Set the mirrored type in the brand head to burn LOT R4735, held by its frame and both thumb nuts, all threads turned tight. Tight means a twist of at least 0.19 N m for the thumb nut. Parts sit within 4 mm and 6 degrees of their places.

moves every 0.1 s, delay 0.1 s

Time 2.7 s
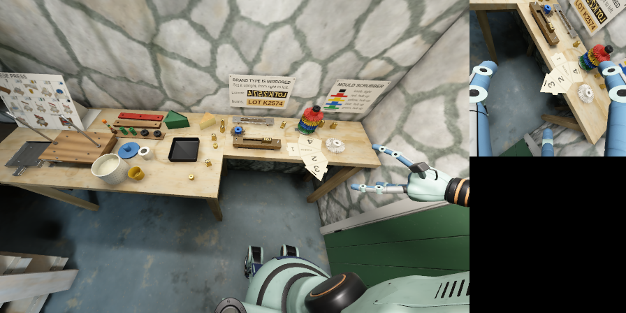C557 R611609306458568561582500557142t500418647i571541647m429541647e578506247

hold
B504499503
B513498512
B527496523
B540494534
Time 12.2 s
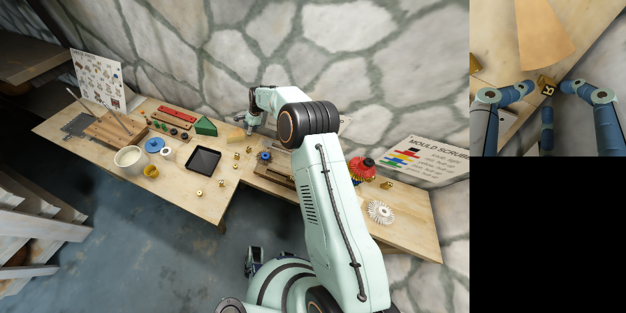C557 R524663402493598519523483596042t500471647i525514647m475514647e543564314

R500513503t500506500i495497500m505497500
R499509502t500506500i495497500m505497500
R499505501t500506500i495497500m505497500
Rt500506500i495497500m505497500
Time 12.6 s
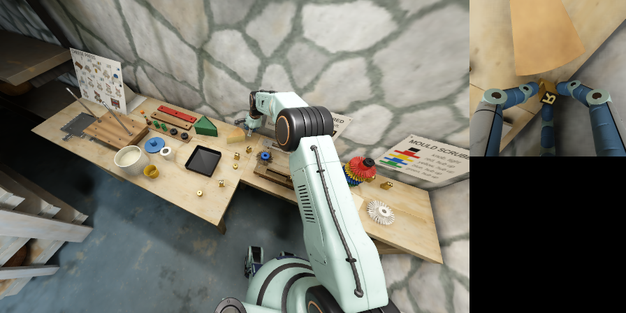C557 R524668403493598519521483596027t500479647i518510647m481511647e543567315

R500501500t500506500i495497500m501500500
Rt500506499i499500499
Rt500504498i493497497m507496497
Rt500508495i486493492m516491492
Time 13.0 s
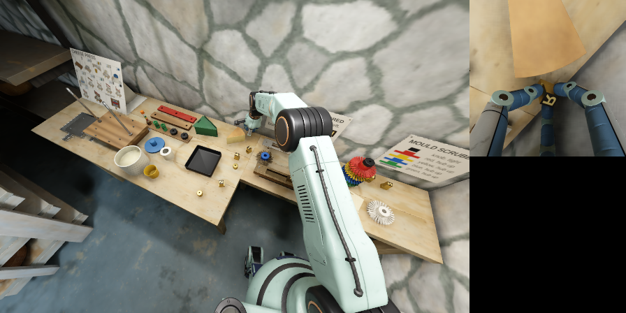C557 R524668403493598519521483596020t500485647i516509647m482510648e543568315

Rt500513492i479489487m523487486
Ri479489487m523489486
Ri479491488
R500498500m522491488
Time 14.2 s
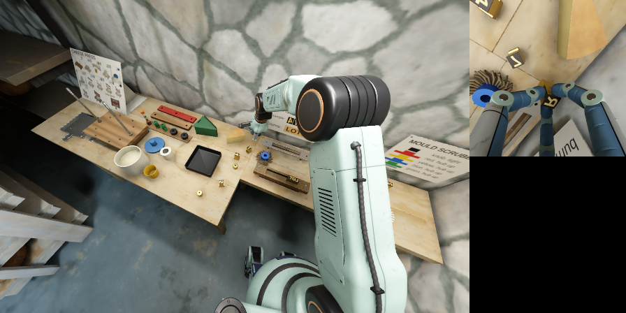C557 R531654379496597522528480594014t500488645i514506646m484507646e547535298

R517494440501506498500
R518494440501507498500
R520494443501506499500t500510495i477494488m523493488
R522493445501505499500
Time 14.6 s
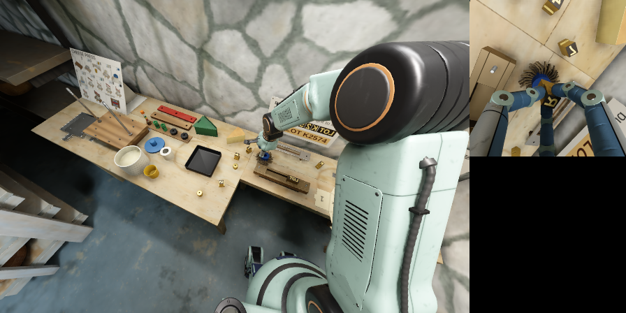C557 R539652353500597525536476590014t500488645i514506646m484507646e551521284

R525493450500505499500
R526496457500504499500
R520506472500503499500
R512514486i477493487m524493487
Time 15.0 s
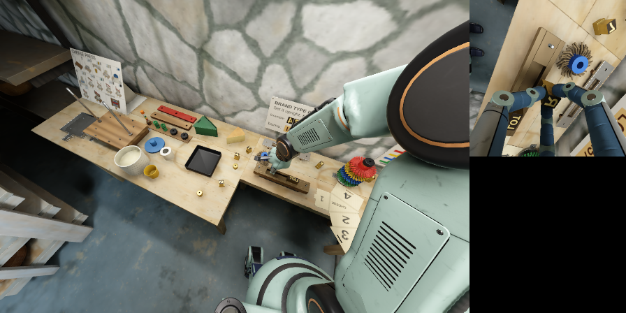C557 R550649333502596527541474587014t500488645i514507646m484507646e555514274

R504512495
hold
R500500499500500499500
hold
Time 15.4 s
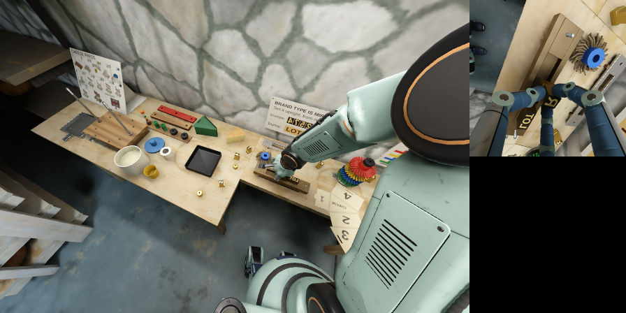C557 R552653331503596526542475587014t500488645i514507646m484508646e555515276

Rt500508496i477494488m524494487
R501500500
R504503498501499498500
R507506495502499496500i477494487
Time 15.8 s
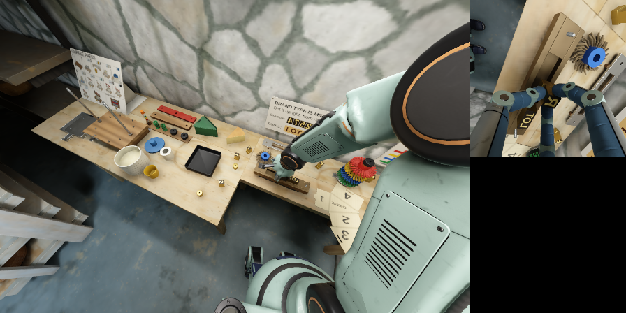C557 R552654331504596527541474587014t500488645i514507646m484508646e555515276

R506506496502499496500
R502505499i476494487
R500504500t500507497
R500504500m525494486
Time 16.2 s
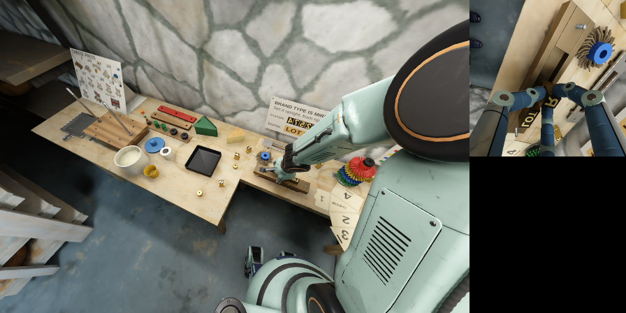C557 R554656329507596528539471587014t500488645i514507646m484508646e555517278

R500503499i476495487
R499502498501499500500
R499502497
R499502497500500500500
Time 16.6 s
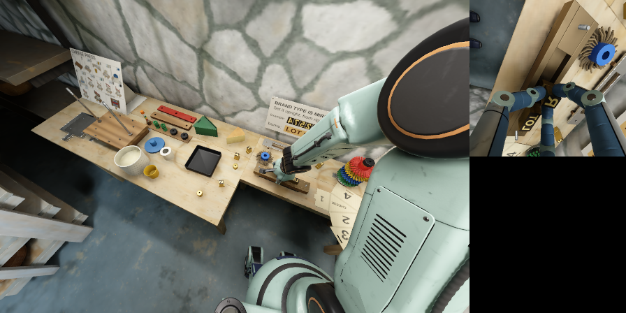C557 R554658329507596529538471588014t500488645i514508646m484508646e555517279

R501503498498500500500t500506497
R503505500495500501500
R504507501494500502500
R505509502494500503500i475496487
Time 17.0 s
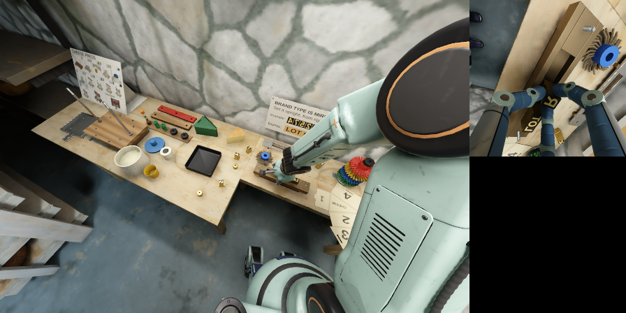C557 R554658328506597525539474589014t500488645i515507646m485508646e556518280

R504509503495500503500
R504508503t500506497
Rm523495489
Ri473499487m522496489
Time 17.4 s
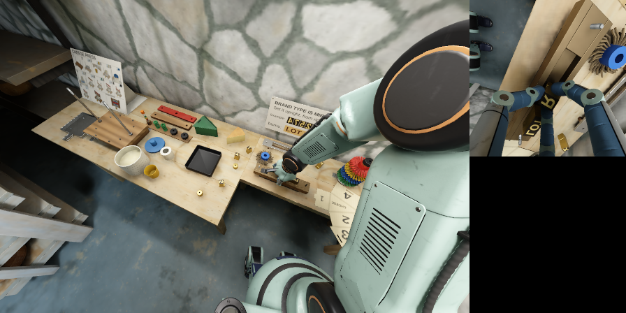C557 R555660328504598521539479590014t500487646i516504646m487506644e557519282

hold
hold
R502499501499503502500
R501495500497505504500
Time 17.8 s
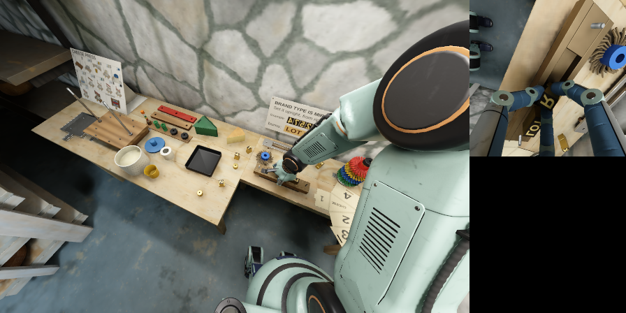C557 R556660328503598521541480589014t500487645i516505646m486507644e557519281

R501495500493503505500
R499496501490501506500
R498498502489500506500
R499499503489499506500m524496488
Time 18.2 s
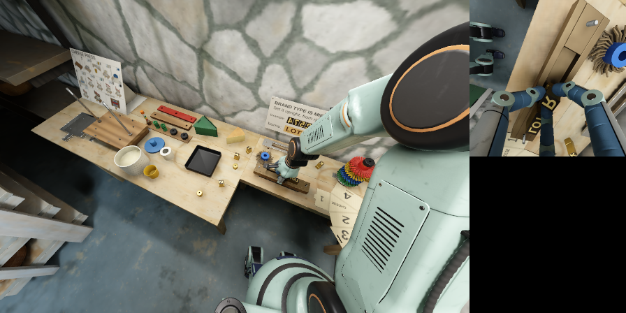C557 R556659328497600508545495589014t500488645i515507646m485507645e559519282

R500499502493500504500
R500499500497500502500
Rm524496488
hold
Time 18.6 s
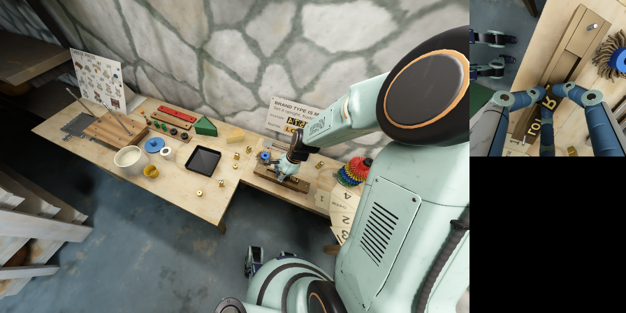C557 R555658328493600501544503590014t500488645i515507646m485507646e560521284

R500500500500500499500i474496486
R500500498499499498500m524496488
R499500496498499497500
R500500498496499499500
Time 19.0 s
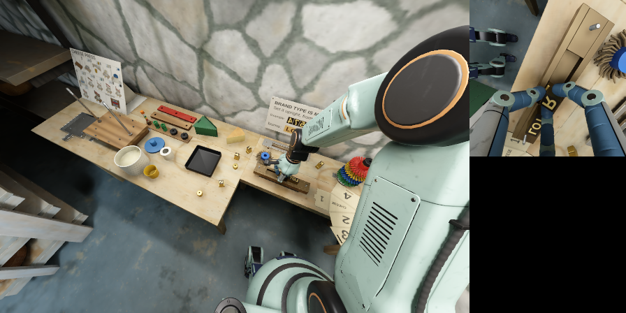C557 R555659328495600499544503590014t500488645i515507646m485508646e559521284

R501500500493499502500
R502501502489500505500
R501501504488500506500t500504498
R501503505489500505500
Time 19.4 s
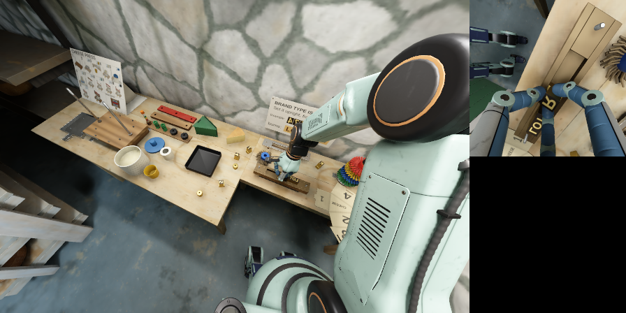C557 R556659328490598485542518589014t500489645i515507646m485509646e561525289

R502504504491500504500
R502505502494500503500m524495487
R502508502
R502509500
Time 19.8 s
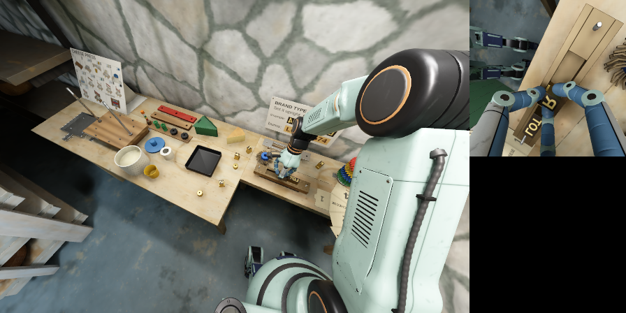C557 R556660330487596476541527587014t500489645i516507646m486509646e562530293

R501506499501500500500
R501503498502501499500
R502502498503501499500
hold
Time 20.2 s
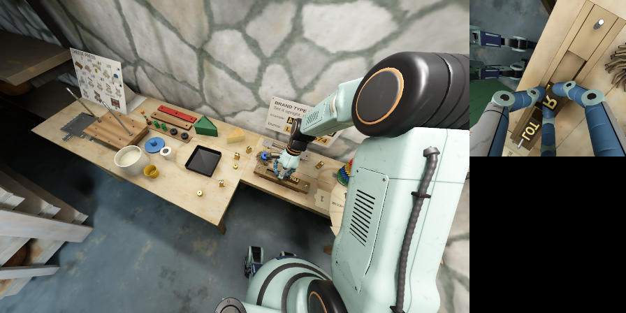C557 R556662330488597478541525587014t500489645i516507646m487509646e562530293

hold
R502502499t500503498i480493489m516494491
Rt500501499i492499497m506499497
Rt500499500i501501500m499501500
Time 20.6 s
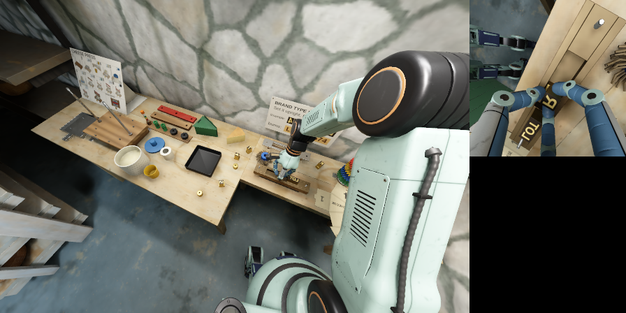C557 R556662330488597478541525588015t500488645i517506647m487508645e562530293

Rt500497500i502503500m497502500
Rt500496500i503504500m495503501
Rt500489501i505507500m489505501
Rt500490501i504507499m487504501
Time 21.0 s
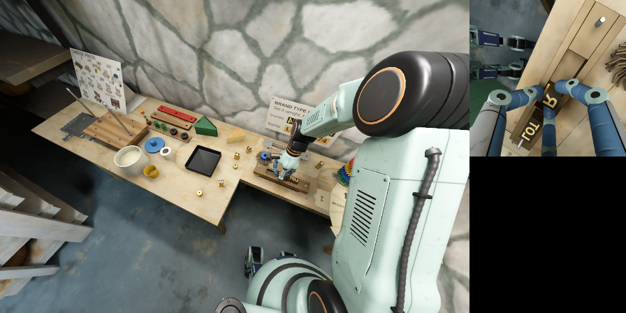C557 R556662329488597478542525587026t500482645i522510647m484512646e562530293

Rm487503501
Rt500497501i500501500m490501501
Rm490500502
Ri499500501
R500495501m490499502
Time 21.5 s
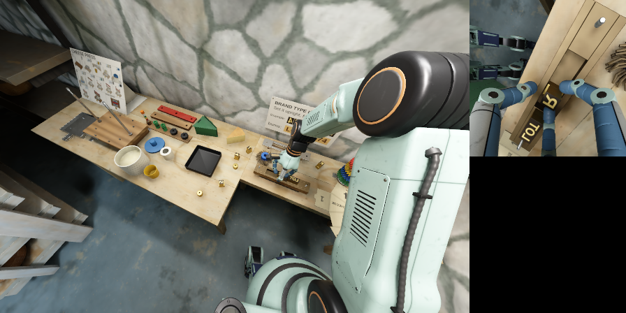C557 R556662329488597479542525587037t500474647i523513646m478515646e562530293

R500490502i499500500
R502485503
R502481504m501496500
R496480508t500504498i495497498m505496498
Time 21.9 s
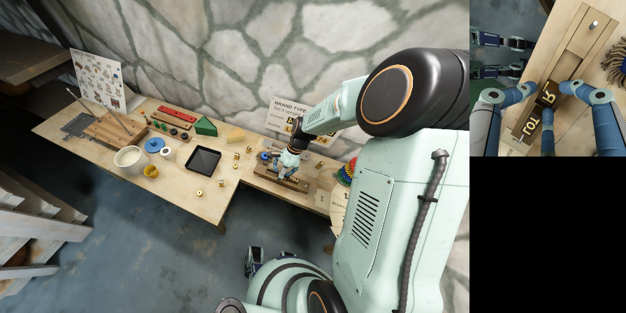C557 R556657331487597479542524587041t500474647i523513647m471516647e562527291

R487482513t500508497i490494496m512495496
R471489520502499499500t500499500i501500500m505499500
R458497526504499498500
R450504529506498496500i505503502
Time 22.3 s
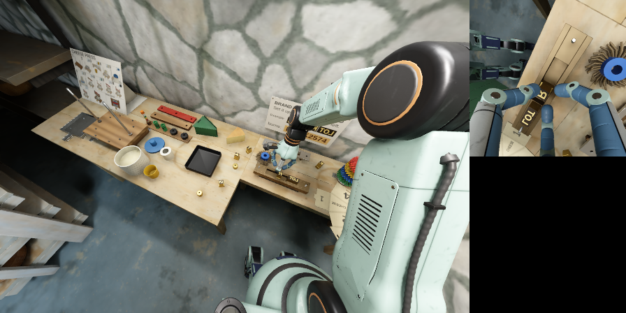C557 R548651338489597481541522588030t500478645i518510645m479512646e556527291

R445507531508498496500
R444508530509498496500
R445509530509498496500
R448511529508498496500
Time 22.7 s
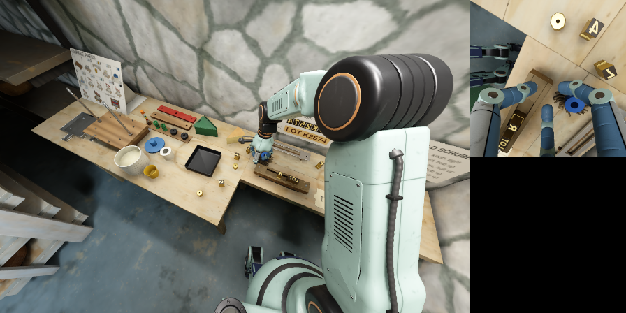C557 R524654351496600491540510591035t500475646i522512646m478512647e542533296

R454513526507498497500
R467515519505499498500
R480516511
R491511505
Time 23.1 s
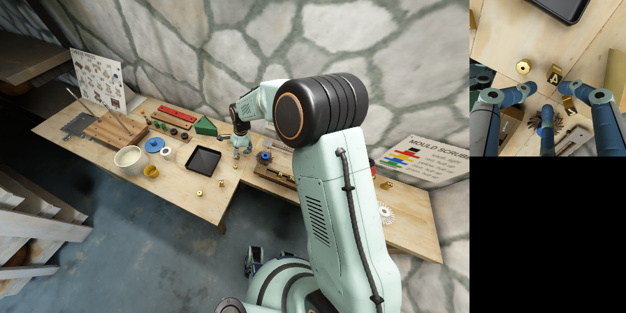C557 R507660360500600499538501593035t500475646i522512646m478512647e533542300

hold
hold
hold
R501507500501498500500
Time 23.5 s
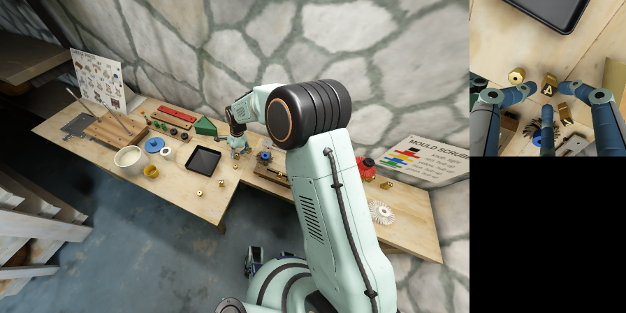C557 R505662361500600500538500593035t500475646i522512646m478512647e532543301

R501514500501497500500
R501515500500498500500
R500513500t500504500i496498500m505498500
R500509500
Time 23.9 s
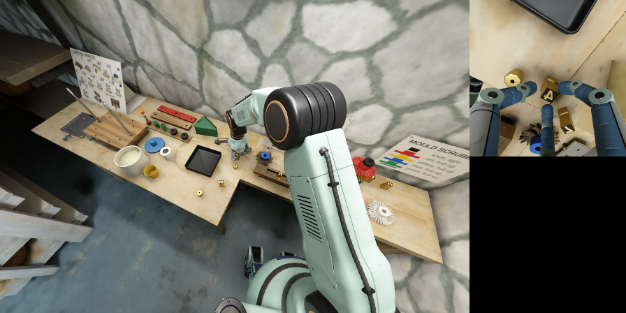C557 R506667361500600500535500594035t500475646i522512646m478512647e532546302

R500506500t500504500i496498500m505497500
Rt500504500i496498500m505497499
Rt500504500i496498500m505497500
Rt500504500i501500500m501500500
